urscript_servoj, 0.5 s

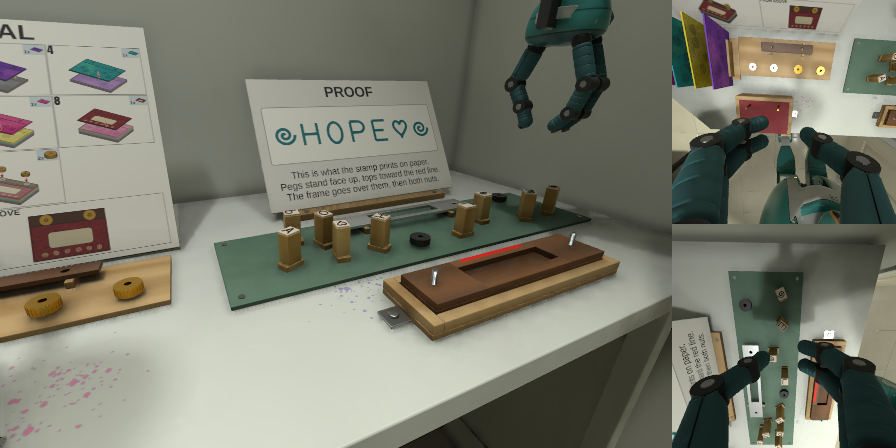R joints 93 96 -70 87 -78 89 10, 489 -485 954, 0 0 -100, -100 -6 0, 30, tips 0 -24 145, 12 23 146, -12 23 146. L joints 116 63 -63 109 -70 102 -15, 436 131 1057, 0 0 -100, 0 -100 0, 34, tips 0 26 145, 12 -25 146, -12 -25 146. Torso joints 421. Base. Camera 185 -39 990, 84 -39 -38, -42 -91 0
servoj([1.6239, 1.6758, -1.2246, 1.5171, -1.3551, 1.5476, 0.1781]) # right
rq_move(195) # right
set_thumb([0.000, -0.024, 0.145]) # right
set_index([0.012, 0.023, 0.146]) # right
set_middle([-0.012, 0.023, 0.146]) # right
servoj([2.0241, 1.1029, -1.0927, 1.8994, -1.2300, 1.7839, -0.2559]) # left
rq_move(187) # left
set_thumb([0.000, 0.026, 0.145]) # left
set_index([0.012, -0.025, 0.146]) # left
set_middle([-0.012, -0.025, 0.146]) # left
set_torso([0.421])
set_base([0.000, 0.000, 0.0000])

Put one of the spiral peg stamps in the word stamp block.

servoj([1.5378, 1.6624, -1.3425, 1.3289, -1.3318, 1.3812, 0.7646]) # right
set_index([0.012, 0.022, 0.146]) # right
set_middle([-0.012, 0.022, 0.146]) # right
servoj([2.0241, 1.1197, -1.0884, 1.9036, -1.2251, 1.7930, -0.2659]) # left
rq_move(186) # left
set_torso([0.420])
